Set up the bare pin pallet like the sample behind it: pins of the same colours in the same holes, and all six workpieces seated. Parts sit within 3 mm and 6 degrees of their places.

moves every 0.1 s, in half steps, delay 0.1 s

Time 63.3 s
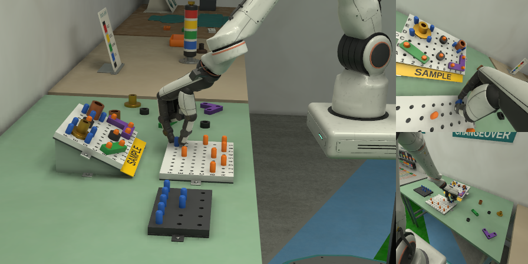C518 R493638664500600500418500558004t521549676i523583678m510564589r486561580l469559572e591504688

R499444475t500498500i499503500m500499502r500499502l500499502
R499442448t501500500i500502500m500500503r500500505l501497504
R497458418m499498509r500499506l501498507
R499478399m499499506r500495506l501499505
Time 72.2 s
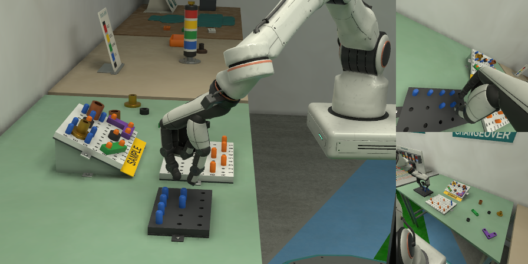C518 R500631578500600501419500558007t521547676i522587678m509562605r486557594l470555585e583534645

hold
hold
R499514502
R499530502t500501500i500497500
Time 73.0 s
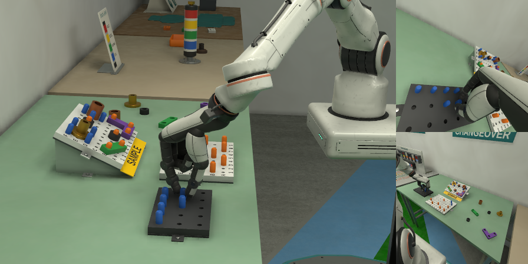C518 R500638578500600500418500558002t521549676i523582678m509562605r486557594l470555585e582536644

Rt500504499i500496498m500500499r500500499l500501499
R503496503t501508497i501493497m500499495r500500496l501500496
R501480502t501509498l501501496
R501460504t501508498i501493498m500500495r500500496l501501496
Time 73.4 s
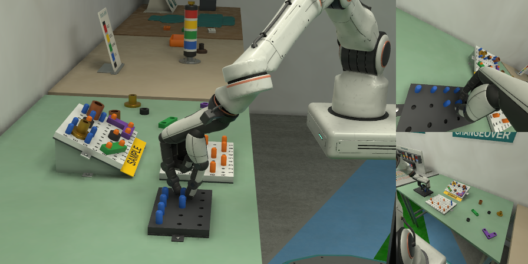C518 R500638578500600500419500558000t521549676i523580678m509562603r486557592l470556583e582536644

R501436517500506500500m500500495r500500496l501501496
R502426536500514500500r500501496
R501442567500522500500m500500496r500501496l500501497
R501472596500528500500m500500496r500501496l500501497
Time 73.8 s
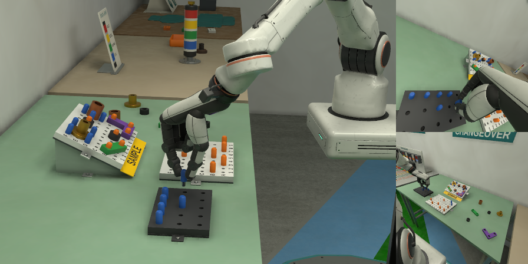C518 R500625583500600499423500563000t521550676i523580678m509561597r486558586l470557578e584528650

R500490613500532500500
R502496613502532499500m500500496r500501496l500501497
R502498611502532499500
R502498613502532499500m500501497r499502498l500501498
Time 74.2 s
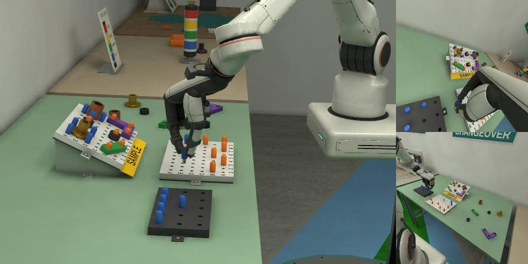C518 R500623606500600499439501579000t521550676i523580678m509562592r486559581l469558574e585520660

R500498613502532499500
R501500615502532499500m500502498r499502499l500501499
R502500613502532499500
R501500611502532499500
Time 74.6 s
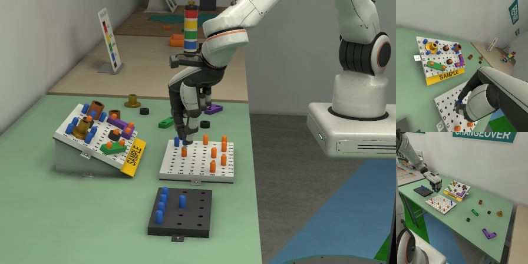C518 R499623627500600499456501590001t521550676i523580678m509563590r486560580l469559573e585515668

R501502611504532499500
R502510607504532499500
R502526586502528501500
R502540563502524501500
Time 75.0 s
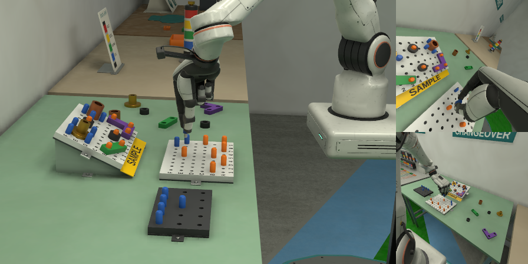C518 R499624650500600499478501598001t521550676i523580678m509564589r485561580l469560572e584511676

R502544534502516499500
R502538513
R501522502
hold
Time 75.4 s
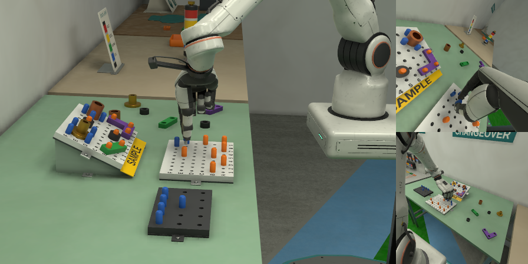C518 R499633658500600500490500599002t521550676i523580678m509564589r485561580l469560572e580513676

hold
hold
R501502502
R501506504
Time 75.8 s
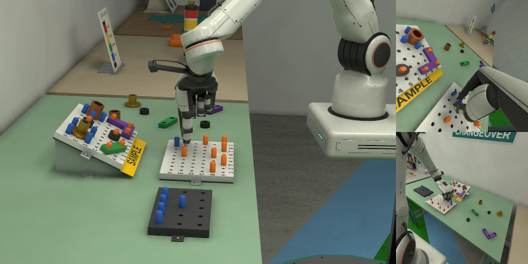C518 R499634658500600500490500599002t521550676i523580678m509564589r485561580l469560572e579514676

R501508504
R501508502
R502508501
R501506502
